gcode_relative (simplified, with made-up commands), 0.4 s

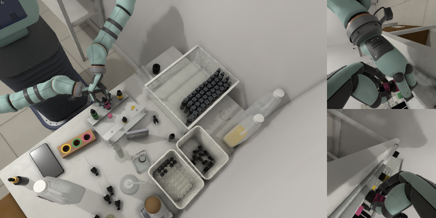R 517 137 46, 95 3 -31, -3 100 0, 17, tips 13 23 104, 19 53 106, 4 52 106. L 517 135 86, 79 5 -62, -6 100 0, 13, tips 13 -27 103, 21 -53 105, 4 -51 105. Base. Camera 917 9 928, -23 32 -92, 66 74 9

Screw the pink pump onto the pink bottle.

T1 G91 G1 X0.0 Y0.0 Z0.0 A0.0 B0.0 C0.0 S2.0
T2 G91 G1 X0.1 Y-1.0 Z-0.2 A0.3 B0.0 C14.3 S0.0
